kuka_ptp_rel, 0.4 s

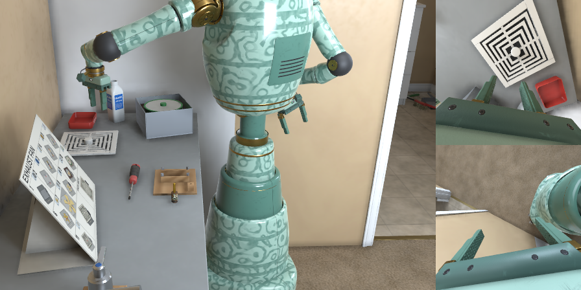R joints -49 1 -2 123 134 108 151, 12 -276 799, -29 -20 -94, -1 98 -21, 110. L joints 39 66 -54 94 97 -90 -28, 405 431 935, 1 -1 -100, 98 21 1, 50. Torso joints 450. Base. Camera -1225 1263 1579, 68 -60 -41, -66 -75 2

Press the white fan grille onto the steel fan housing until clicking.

R: PTP_REL {A1 0.01, A2 0.03, A3 0.06, A4 -0.02, A5 0.10, A6 -0.04, A7 -0.02}
L: PTP_REL {A1 -1.80, A2 0.27, A3 1.60, A4 -9.06, A5 0.60, A6 4.22, A7 -15.38}
